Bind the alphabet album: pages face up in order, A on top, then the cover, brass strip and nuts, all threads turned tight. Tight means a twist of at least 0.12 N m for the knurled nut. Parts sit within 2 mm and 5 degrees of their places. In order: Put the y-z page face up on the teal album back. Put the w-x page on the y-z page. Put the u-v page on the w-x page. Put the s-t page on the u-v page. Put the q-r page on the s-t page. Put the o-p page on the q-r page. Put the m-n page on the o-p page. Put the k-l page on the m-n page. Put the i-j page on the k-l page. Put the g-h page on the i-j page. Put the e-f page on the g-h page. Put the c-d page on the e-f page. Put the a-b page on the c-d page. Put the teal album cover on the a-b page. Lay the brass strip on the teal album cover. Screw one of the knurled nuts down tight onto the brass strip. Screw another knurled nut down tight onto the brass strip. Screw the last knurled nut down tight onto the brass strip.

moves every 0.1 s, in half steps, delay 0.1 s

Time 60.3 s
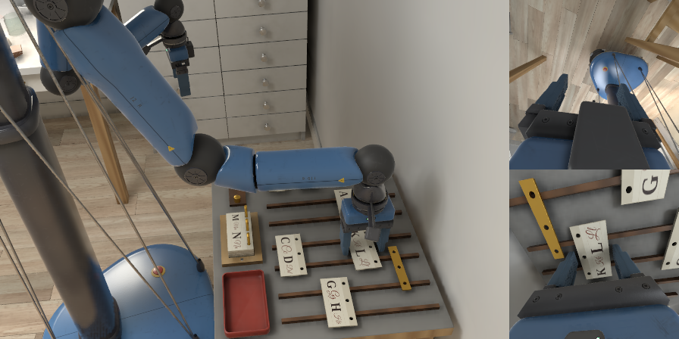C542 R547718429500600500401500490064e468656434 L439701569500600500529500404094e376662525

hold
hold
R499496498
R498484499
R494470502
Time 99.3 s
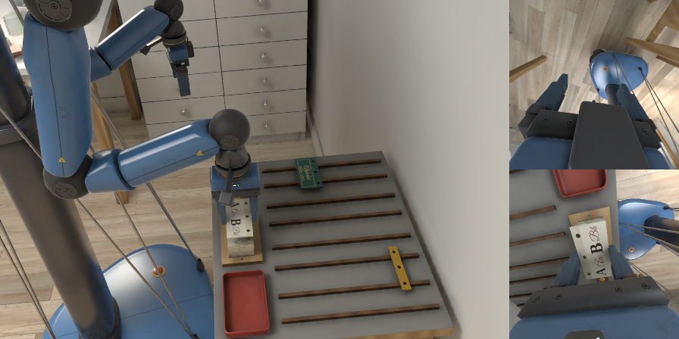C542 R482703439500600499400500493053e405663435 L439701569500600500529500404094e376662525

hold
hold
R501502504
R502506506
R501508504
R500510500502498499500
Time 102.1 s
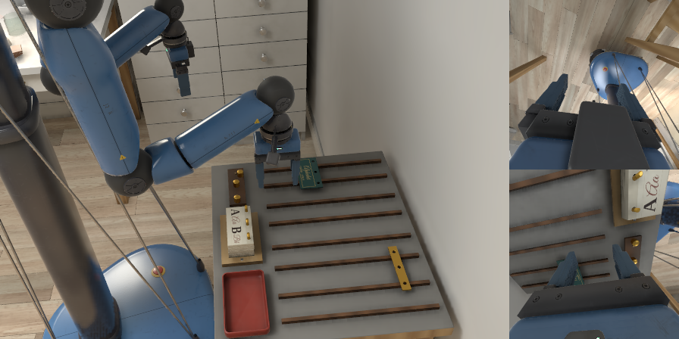C542 R508703470500600500400500492065e439665441 L439701569500600500529500404094e376662525

R565518580
R555524566
R545530552
R527530532
R512524513
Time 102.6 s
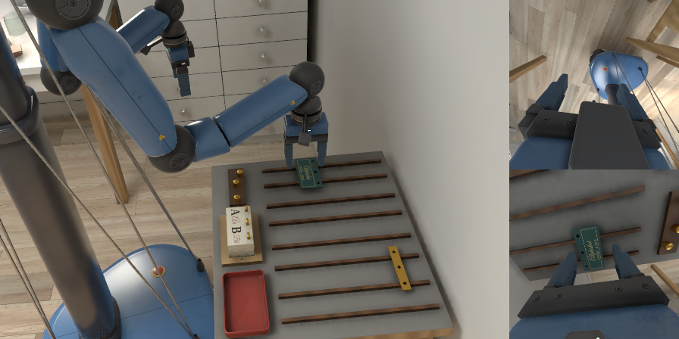C542 R523709489500600500400500492065e454660451 L439701569500600500529500404094e376662525

R502514501
hold
hold
hold
R501512502
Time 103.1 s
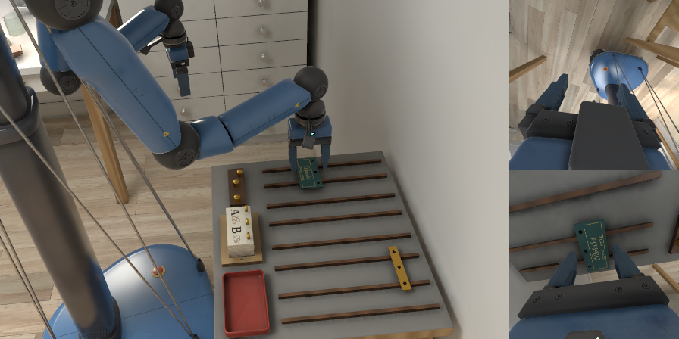C542 R524712490500600500400500492065e454660451 L439701569500600500529500404094e376662525

R501526502
R500526500
R498520501
R500514500
R500506500
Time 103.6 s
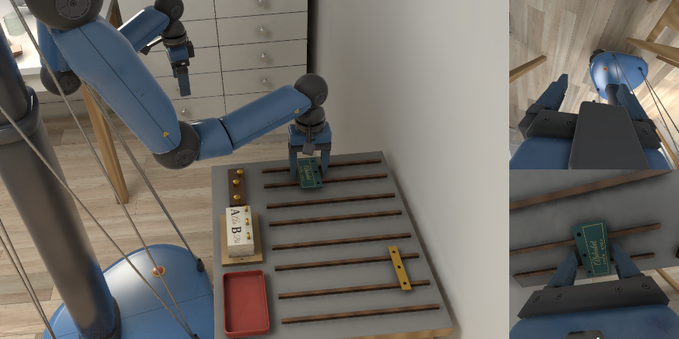C542 R524718490500600500400500492065e454660451 L439701569500600500529500404094e376662525

R500502500
R500500500500500500485
hold
hold
hold
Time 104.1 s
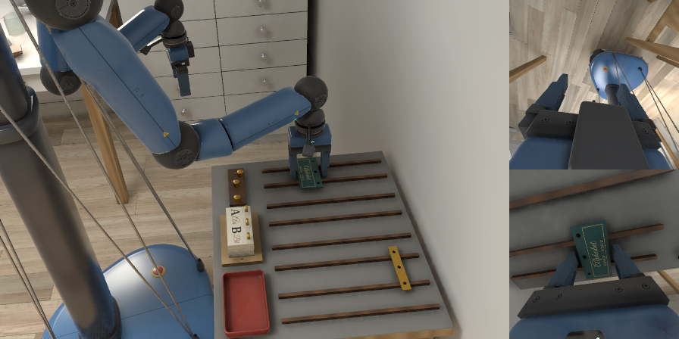C542 R524718490500600500400500492060e454660451 L439701569500600500529500404094e376662525

hold
hold
R500498500
R498486499
R495470495
R484452479
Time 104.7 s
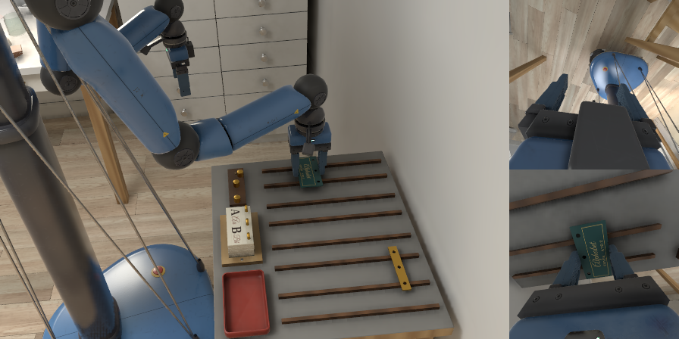C542 R523715489500600500400500492053e453661450 L439701569500600500529500404094e376662525

R469442461
R451450441
R438462423
R432476415
R429486413
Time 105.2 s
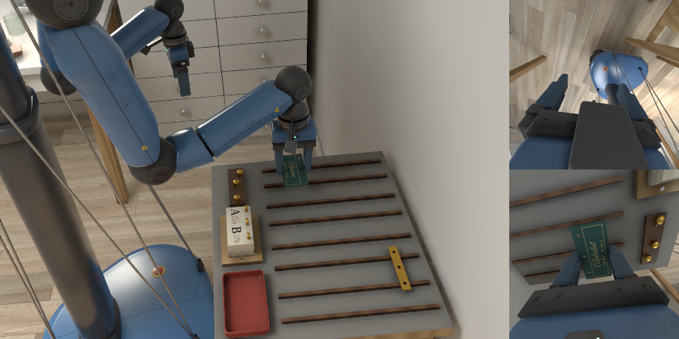C542 R510703473501600501400501493053e439665441 L439701569500600500529500404094e376662525

R429492413
R429496413
R429500413
R432502417
R439500425
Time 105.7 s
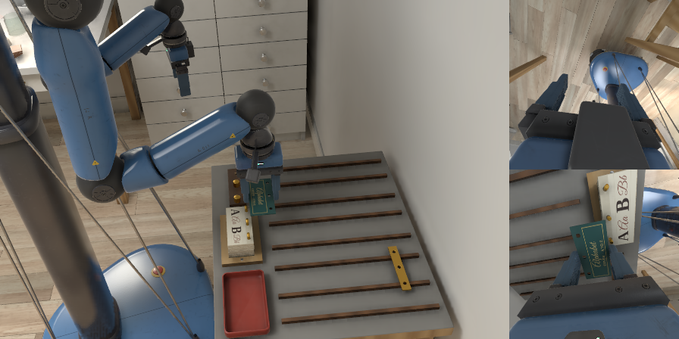C542 R491702450500600501400500492053e416665433 L439701569500600500529500404094e376662525

R448500437
R465504455
R478506473
R491504488
R497502497
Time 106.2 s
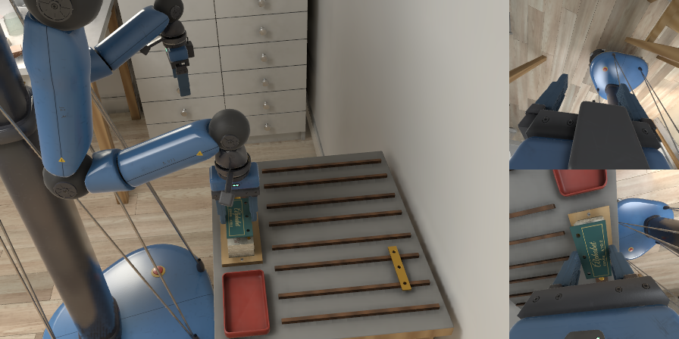C542 R482703439500600500400500492053e405663435 L439701569500600500529500404094e376662525

hold
hold
R501502502
R501504504
R501506504
R501508502
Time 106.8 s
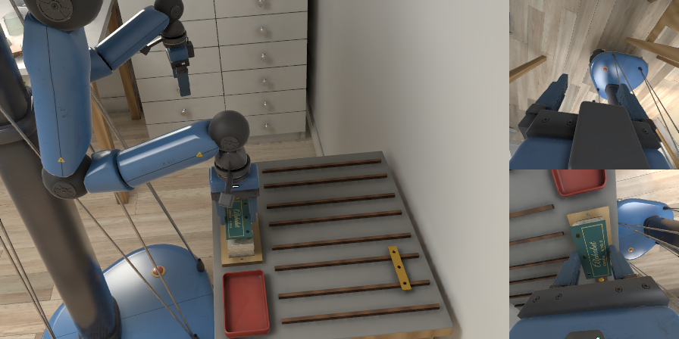C542 R483704439500600500400500492053e405663434 L439701569500600500529500404094e376662525

R500512500
R500514500500500500512
R500516500
R500516500
hold
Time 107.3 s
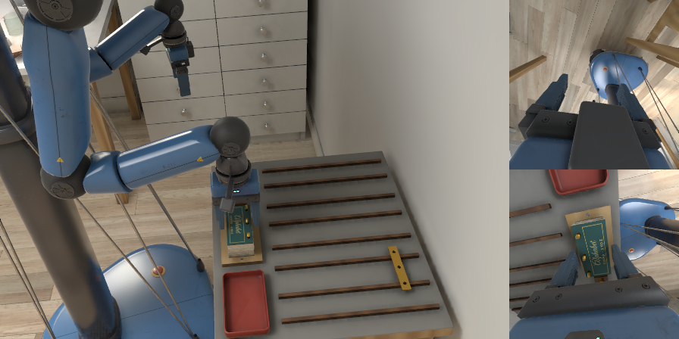C542 R483708439500600500400500492065e404662434 L439701569500600500529500404094e376662525

R500502500
hold
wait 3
R502488499500500500466
R510476497
R534472489
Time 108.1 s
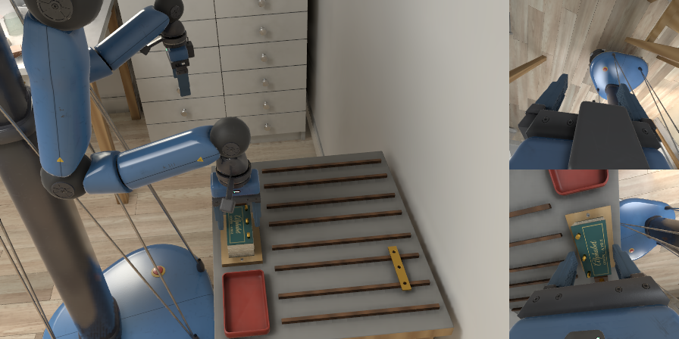C542 R483705439500600500400500492065e405663435 L439701569500600500529500404094e376662525

R563476481
R585486475
R596494472
R600498471
R600500471
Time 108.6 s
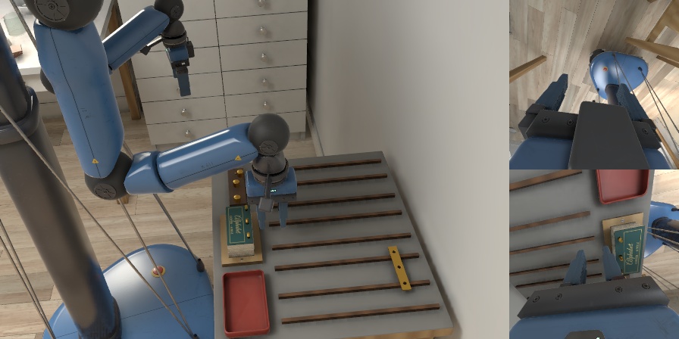C542 R506702433500600500400500492031e429666436 L439701569500600500529500404094e376662525

R599500469
R599500469
R600500471
R600502471
R600504471
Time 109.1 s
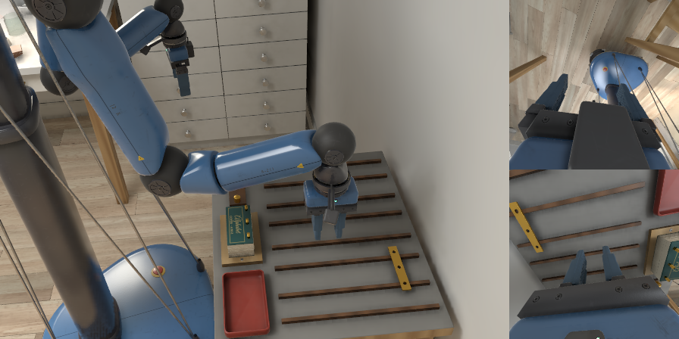C542 R533703424499600500400499492031e456661433 L439701569500600500529500404094e376662525

R600508471
R598512472
R594516473
R581522476
R563528481
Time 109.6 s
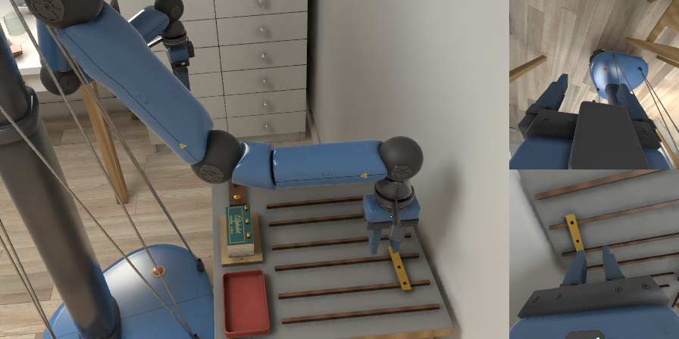C542 R559707417499600500400499492031e480648428 L439701569500600500529500404094e376662525

R537528490
R515524496
R504514499
hold
hold
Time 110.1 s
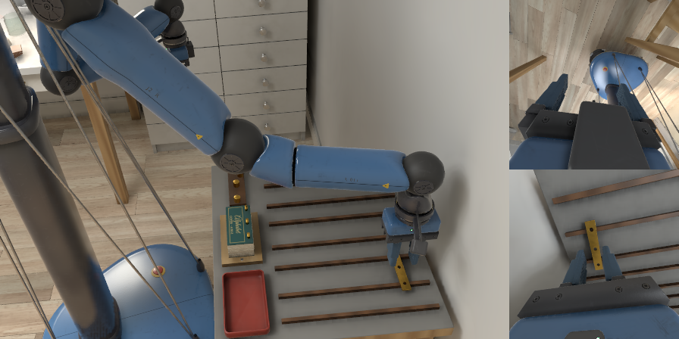C542 R565712415500600500400500492031e486644427 L439701569500600500529500404094e376662525

hold
R498514501
R496528501
R496528499
R498520501
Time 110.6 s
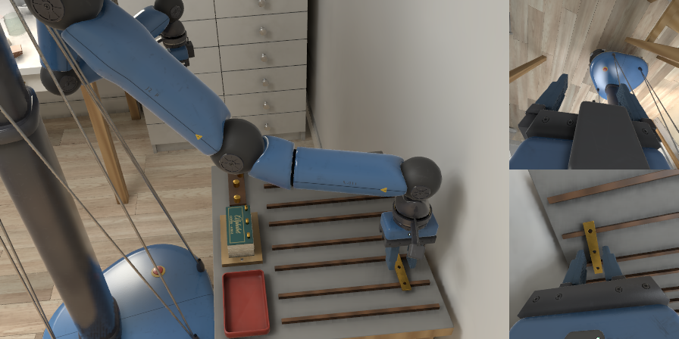C542 R564716415500600500400500492031e486644427 L439701569500600500529500404094e376662525

R500512500
R500506500
hold
hold
R500500500500500500483
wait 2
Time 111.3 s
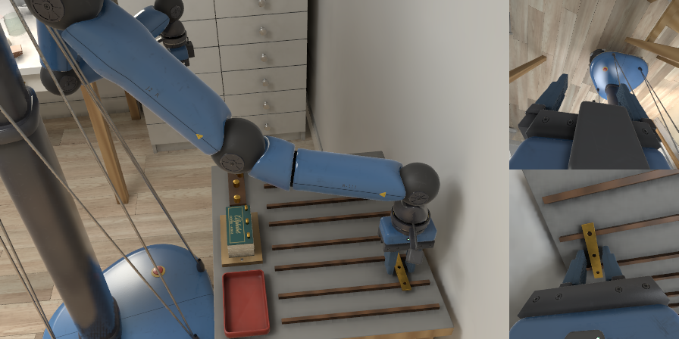C542 R564718415500600500400500492031e486643427 L439701569500600500529500404094e376662525

hold
hold
hold
R500492500
R498480501
R488466503
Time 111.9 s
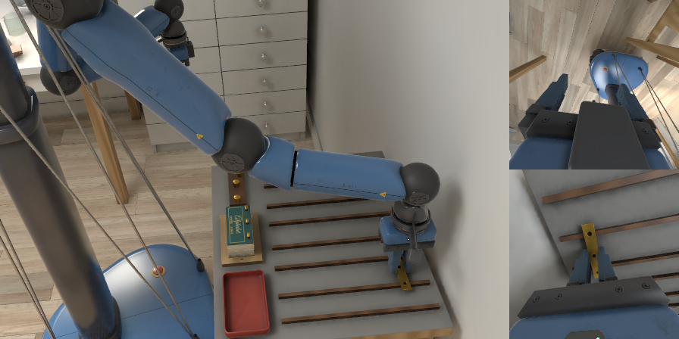C542 R564717415500600500400500492018e486644427 L439701569500600500529500404094e376662525

R472450510
R448446516
R425454522
R410466528
R404478530
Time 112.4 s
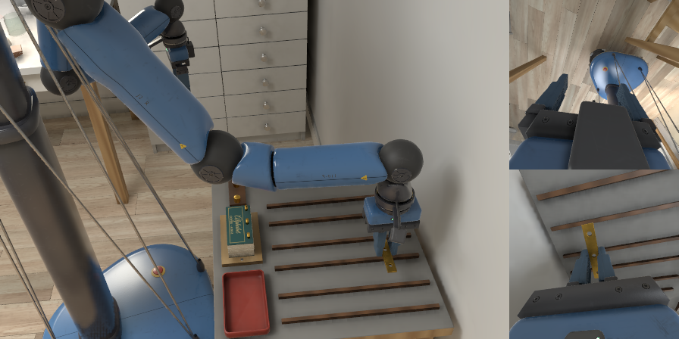C542 R551705419501600500400501492018e469655431 L439701569500600500529500404094e376662525

R402488530
R402494530
R402496530
R402500530
R401502531
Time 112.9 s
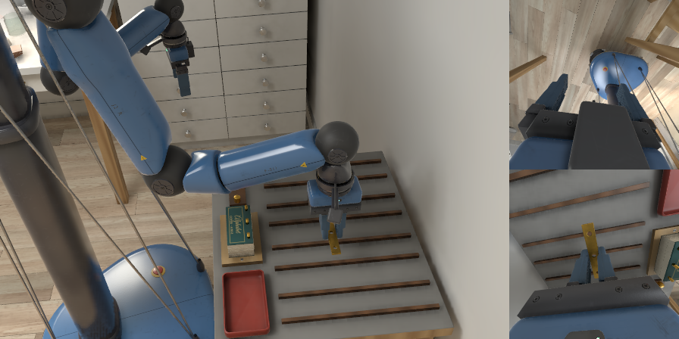C542 R525702427501600500400501492018e445664435 L439701569500600500529500404094e376662525

R402500530
R404500530
R404500530
R412500528
R425500522
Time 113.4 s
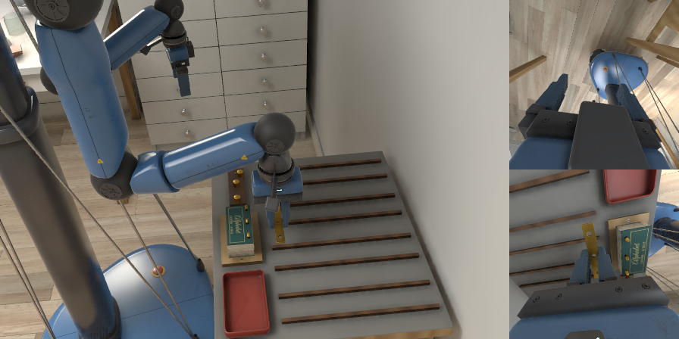C542 R498702436500600500400500492018e419665436 L439701569500600500529500404094e376662525

R444502517
R464504512
R481504505
R492502502
hold
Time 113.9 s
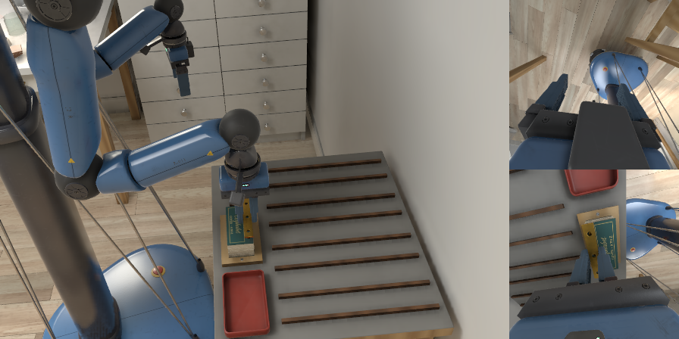C542 R487703439500600500400500492018e410664435 L439701569500600500529500404094e376662525

hold
R501502504
R502504506
R501506504
R500508500
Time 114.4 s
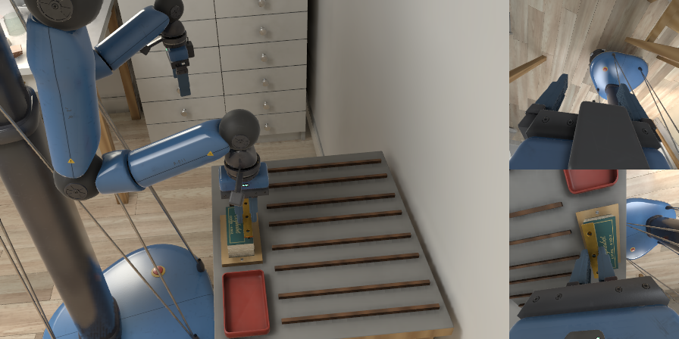C542 R487704440500600500400500492018e410664435 L439701569500600500529500404094e376662525

R500512500
R500514500500500500510
R498512501
R498510501
R500506500
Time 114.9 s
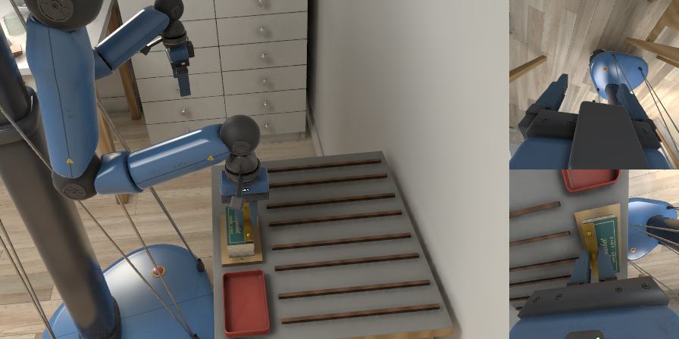C542 R487707440500600500400500492018e409664435 L439701569500600500529500404094e376662525

hold
hold
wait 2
R500490500
R499478502
R495470520
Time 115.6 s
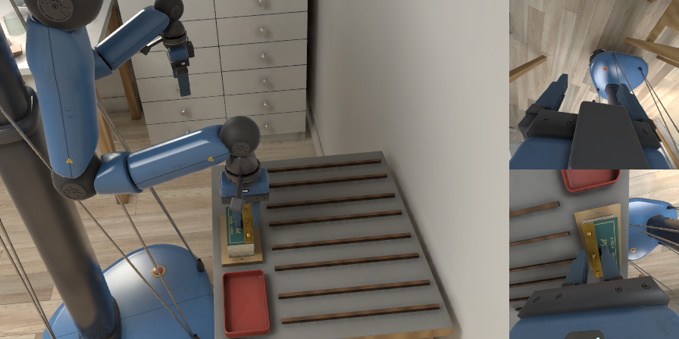C542 R487706440500600500400500492028e409664435 L439701569500600500529500404094e376662525

R489468542
R483478567
R479494584
R476508589
R478518582
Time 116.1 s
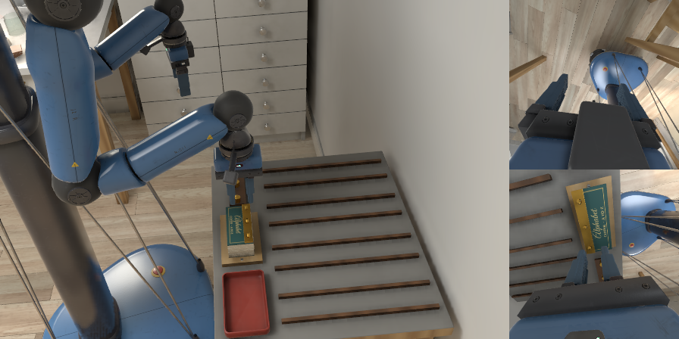C542 R483701456500600499400500492028e411664429 L439701569500600500529500404094e376662525

R484532558
R492544533
R495540514
R497526505
R498514501
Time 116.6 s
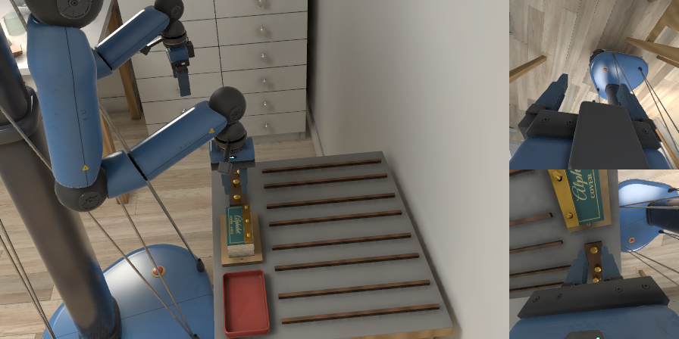C542 R480710467500600500400500492028e412664427 L439701569500600500529500404094e376662525

R500504500
hold
hold
hold
R503510503
R503522505
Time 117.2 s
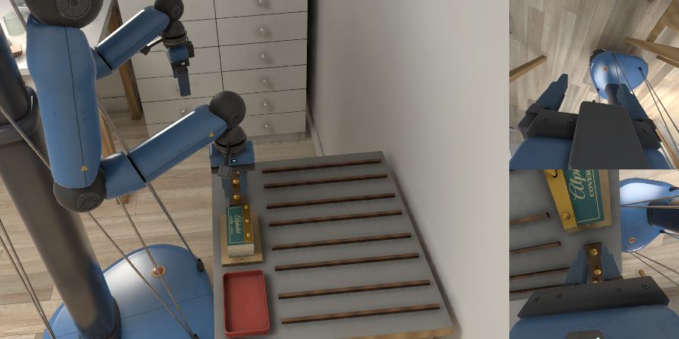C542 R480712468500600500400500492028e412664427 L439701569500600500529500404094e376662525

R501524504
R501520502
R500514500
R500508500
R500504500
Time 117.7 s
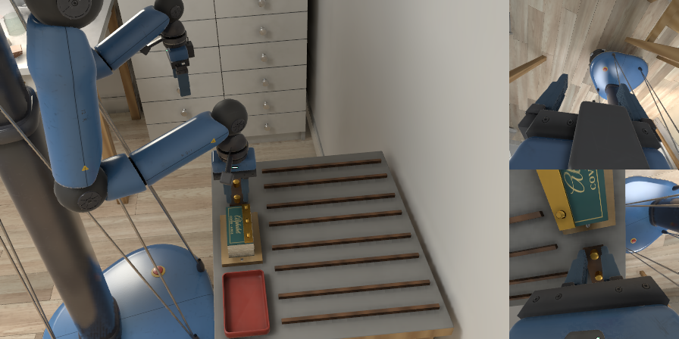C542 R480717468500600500400500492028e412664427 L439701569500600500529500404094e376662525

hold
hold
R500500500500500500484
hold
hold
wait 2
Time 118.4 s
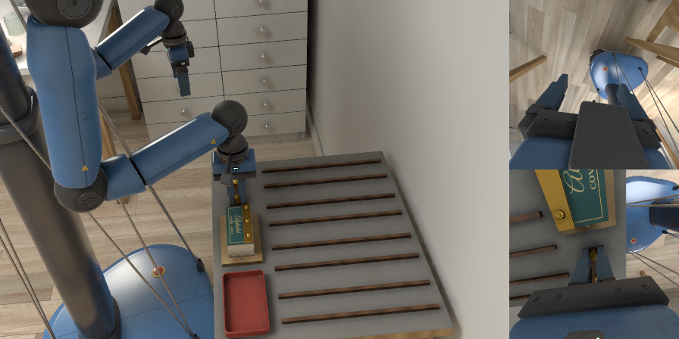C542 R480717468500600500400500492014e412664427 L439701569500600500529500404094e376662525

hold
R500492500
R500478500
R501458496
R503434487
R508430461
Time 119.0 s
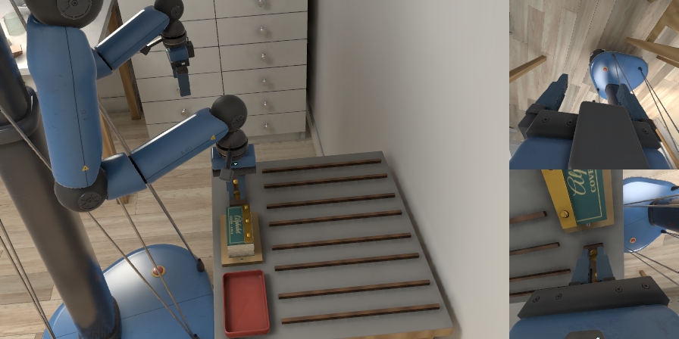C542 R480710467500600500400500492014e413664427 L439701569500600500529500404094e376662525

R514450428
R518472406
R522488395
R521498399
R518502412
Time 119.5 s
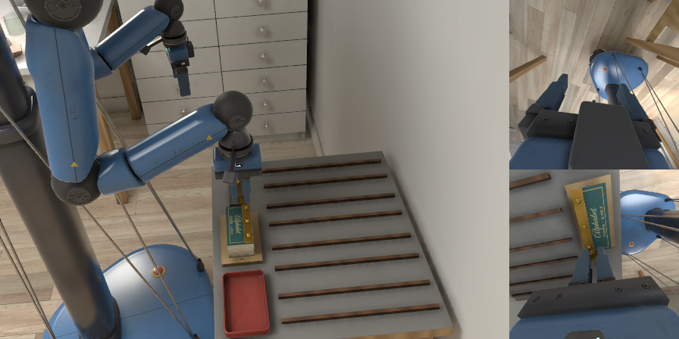C542 R485700445500600501400500492014e409664434 L439701569500600500529500404094e376662525

R513504432
R508506454
R503506474
hold
R499500498
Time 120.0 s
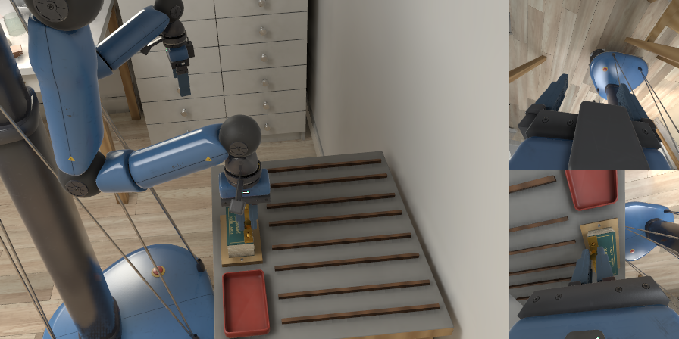C542 R488701432500600500400500492014e411664437 L439701569500600500529500404094e376662525

hold
hold
R502500491500472500500
R502502485500442500500
R501504487500428500500
R501504496500422500500
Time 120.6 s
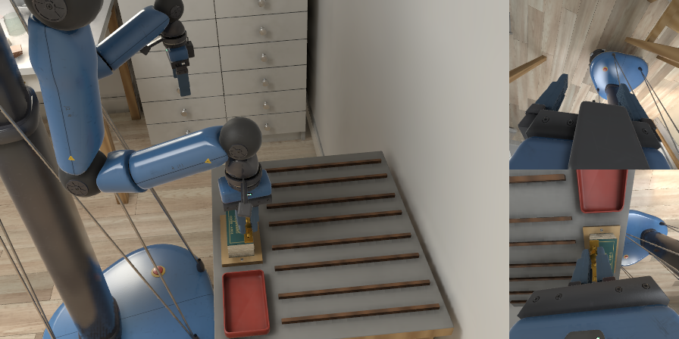C542 R488702430500600500406500465014e411664438 L439701569500600500529500404094e376662525

R500506500500420500500
R500508500500420500500
R500510500500422500500
R500508500502436499500
R500504500502504499500
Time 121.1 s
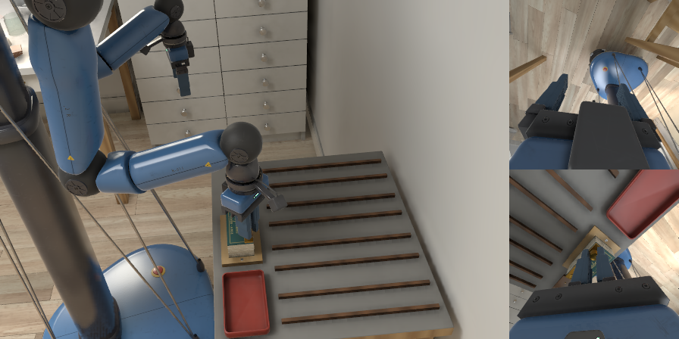C542 R488704430500600500454500411014e411664438 L439701569500600500529500404094e376662525

R500502500500578500500
R500502500498612501500
R500502500498618501500
R500502500500620500500
R500502500500620500500
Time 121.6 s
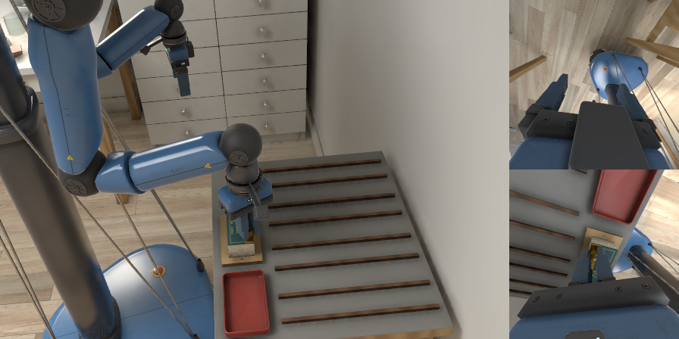C542 R488704430500600500405500468014e411664438 L439701569500600500529500404094e376662525

R500502500500620500500
R500502500500622500500
R500502500500622500500
R500502500500620500500
R500502500500620500500
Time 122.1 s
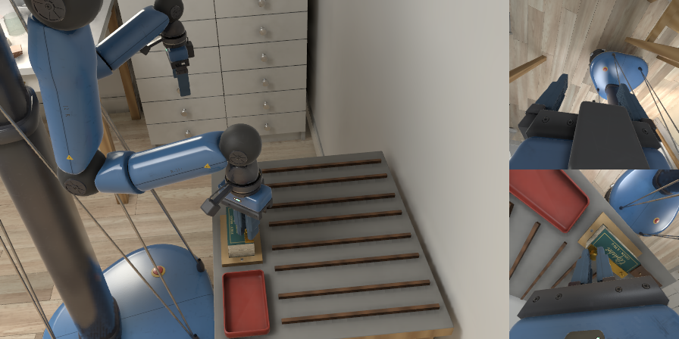C542 R488704430500600500430500572014e411664438 L439701569500600500529500404094e376662525

R500502500500620500500
R500502500500620500500
R502502499500620500500
R502502499500620500500
R502502499500620500500
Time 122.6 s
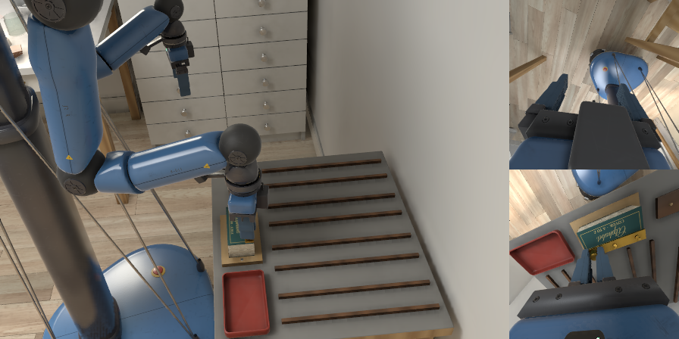C542 R488704430500600500534500594014e410664438 L439701569500600500529500404094e376662525

R502502499500620500500
R500502500500620500500
R499502498500620500500
R499502498500620500500
R499502498501620502500
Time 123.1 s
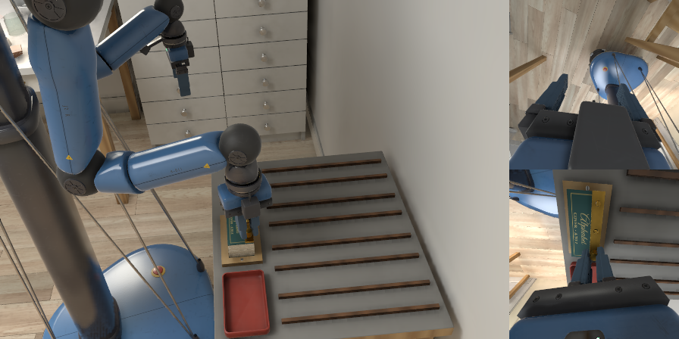C542 R488704430500600500599500511014e410664438 L439701569500600500529500404094e376662525

R500502500501620502500
R500502500498620501500
R500502500498620501500
R499502498500620500500
R499500498500612500500
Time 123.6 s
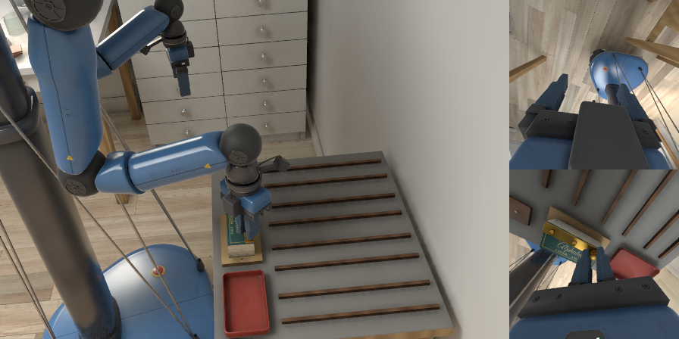C542 R488704430500600500553500415014e411664438 L439701569500600500529500404094e376662525

R500500500500572500500
hold
R500500500500504500500
hold
R500500500500500500507
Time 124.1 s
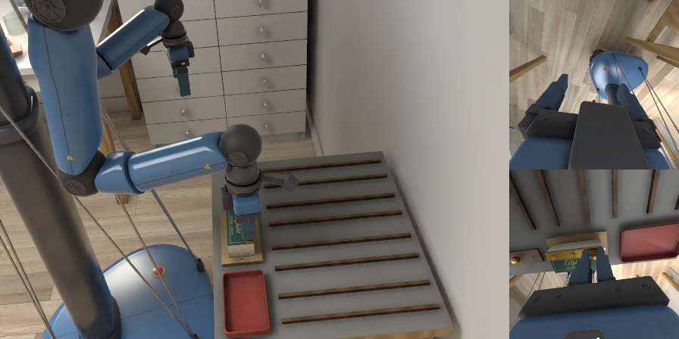C542 R488704430500600500513500401014e411664438 L439701569500600500529500404094e376662525

hold
hold
hold
R500500500500492500500
R500500500500450500500
R500500500500406500500
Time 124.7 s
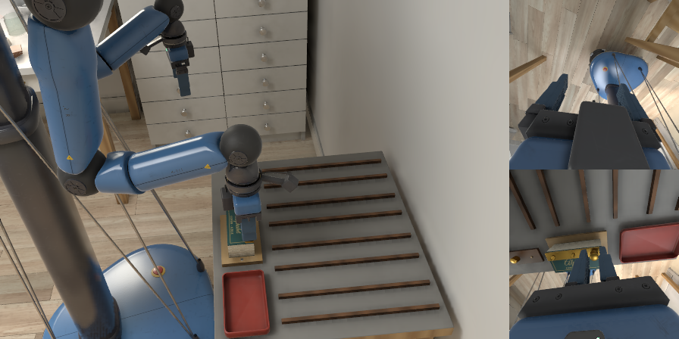C542 R488704430500600500520500402021e411664438 L439701569500600500529500404094e376662525

R500500500500386500500
R500500500500382500500
R500500500500380500500
R500500500500380500500
R500500500500382500500
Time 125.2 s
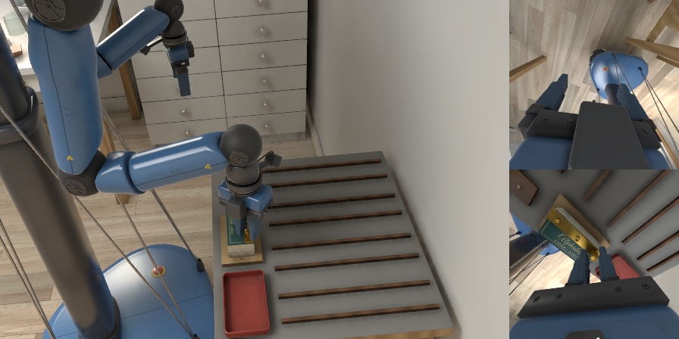C542 R488704430500600500596500472021e411664438 L439701569500600500529500404094e376662525

R500498500500382500500
R500498500502382499500
R500500500502382499500
R500500500500382500500
R500500500500382500500
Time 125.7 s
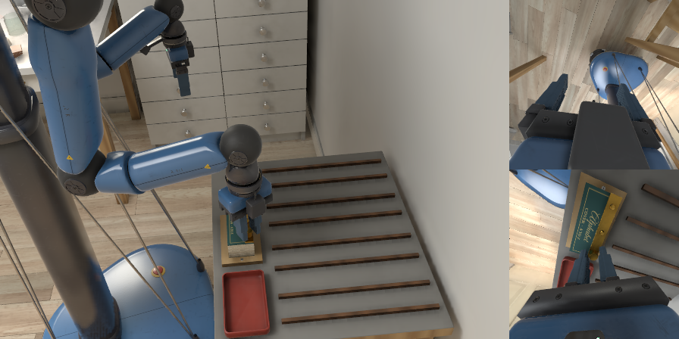C542 R488704430500600500568500574021e410664438 L439701569500600500529500404094e376662525

R500500500500382500500
R500500500500382500500
R500500500500382500500
R500500500500380500500
R500498500500380500500
